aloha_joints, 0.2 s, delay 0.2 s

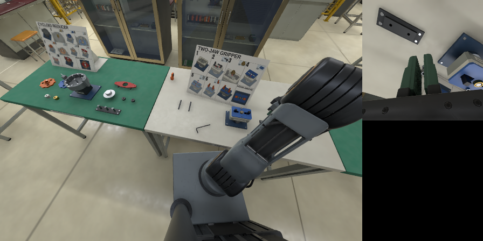R joints 51 19 110 0 46 -74, 334 -338 128, 6 -7 -100, -38 92 -8, 8. Torso joints 449. Base. Camera 7 163 661, 51 -3 -86, -5 -100 0
[0.890, 0.326, 1.924, 0.000, 0.804, -1.288, 0.09, 0.449, 0.000, 0.000, 0.000]

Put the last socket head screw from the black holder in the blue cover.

[0.762, 0.189, 2.063, -0.006, 0.805, -1.728, 0.00, 0.449, 0.000, 0.000, 0.000]
